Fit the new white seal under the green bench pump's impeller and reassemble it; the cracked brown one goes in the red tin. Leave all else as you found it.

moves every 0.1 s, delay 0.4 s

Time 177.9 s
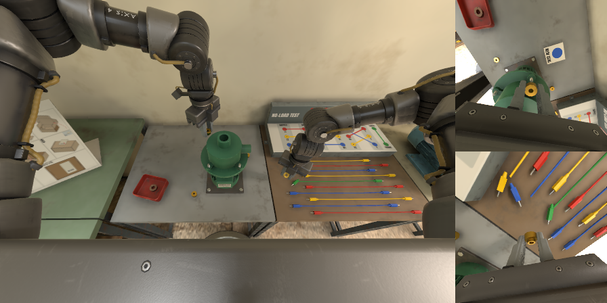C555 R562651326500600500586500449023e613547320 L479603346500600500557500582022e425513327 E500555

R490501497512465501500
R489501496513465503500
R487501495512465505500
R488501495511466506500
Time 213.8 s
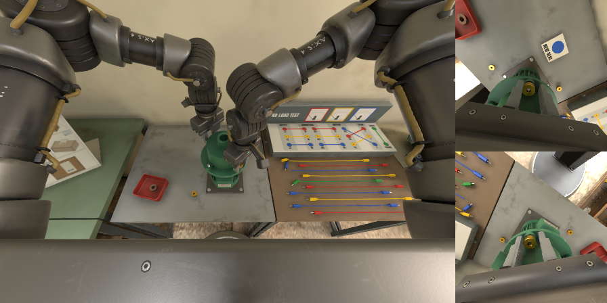C555 R510614317501600501430501429031e561514328 L481614348500600500571501571031e428520330 E500555

R490500498 L502502498500476500500
R500501489 L502501499500486500500
R510500486 L501500499500495500500
R509500491
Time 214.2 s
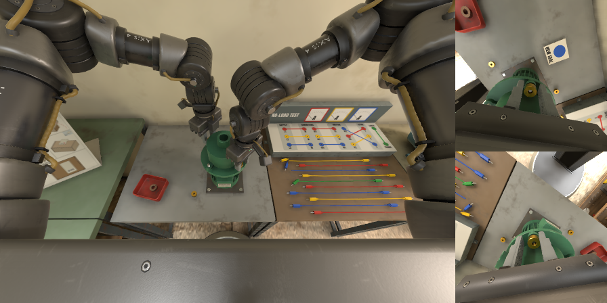C554 R510614320500600500430500428031e562515329 L480614347500600500559500581030e426521330 E500555

R504499502500498500500e504497499
R500500507500487500500e501497499
R498501506500476500500e499498499
R498501504499470500500e497499499
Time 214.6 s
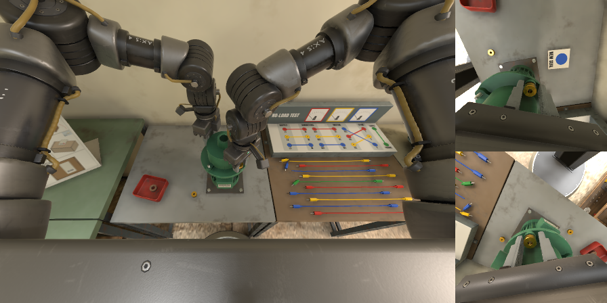C555 R510615317501600501430501429030e561515328 L481615346500600500539500592030e427522330 E500555

R498500503500470500500
R499500501500481500500
hold
hold
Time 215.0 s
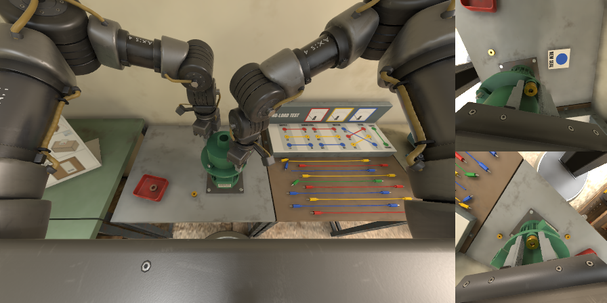C555 R510615318500600501444501417030e562514328 L481615346500600500539500592030e427522330 E500555

hold
R500500500500500500470 L500500499500500500470
hold
L500500500
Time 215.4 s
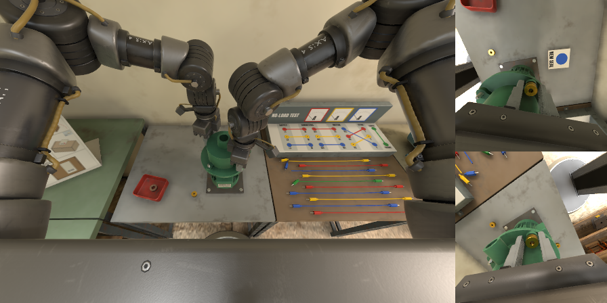C555 R510615319500600500470500405030e561514328 L481615346500600500539500592030e427522330 E500555

hold
R500500501501507500500 L500500500500508500500
R500500501501517500500 L500500500500522500500
R500500501500524500500 L501500501500533500500
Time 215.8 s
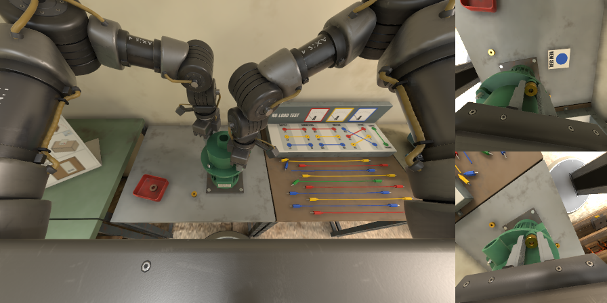C555 R510615319500600500470500405024e561514328 L481615346500600500539500592024e427522330 E500555

R500500501500527500500 L501500501500536500500
R500500501501522500500 L501500501500528500500
R500500501501511500500 L500500501500514500500
R500500501500504500500
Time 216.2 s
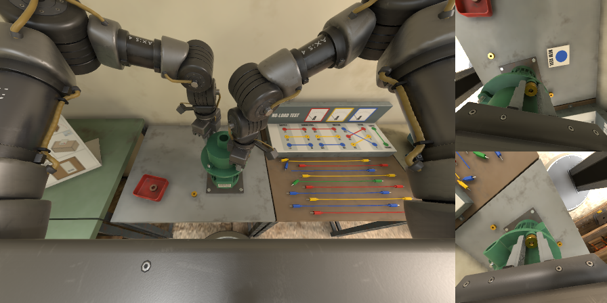C555 R510615319500600500460500408023e561514328 L481615346500600500552500585024e427521330 E500555

hold
hold
R500500501500513500500e498497499 L501500500500514500500e503494497
R500500501500523500500 L501500501500524500500
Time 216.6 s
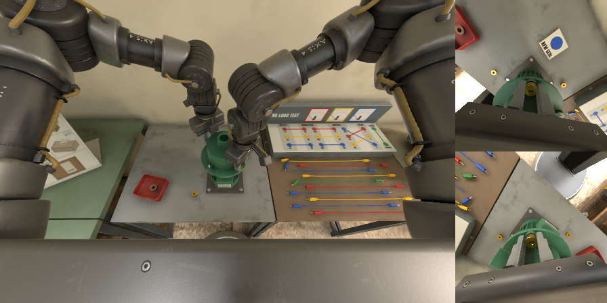C555 R509615319500600500436500423023e562515329 L481615346500600500580500560022e428520330 E500555

R501500500500517499500 L501500501501519500500
R501500500500507500500
L501500500
L501500500500502500500
